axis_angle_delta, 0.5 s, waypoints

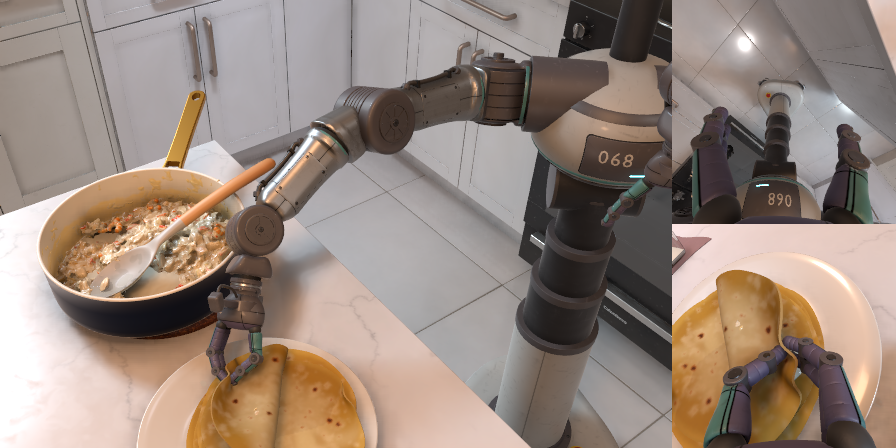R 506 -461 49, 75 0 -66, -12 -98 -13, 0, tips 0 -3 94, 8 4 96, -8 5 96. L 326 -5 198, 0 0 -100, 0 -100 0, 83, tips 0 50 96, 8 -49 97, -8 -49 97. Camera 1002 -244 719, -76 -14 -64, -18 98 0

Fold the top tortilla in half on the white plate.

right position: 0.0 -0.1 -0.1; rotation: 0.70 -0.64 0.32 0.3; thumb: 0.0 0.8 -0.4; index: 0.0 -0.8 -0.4; middle: 0.0 -0.7 -0.3
left position: 0.0 0.0 0.0
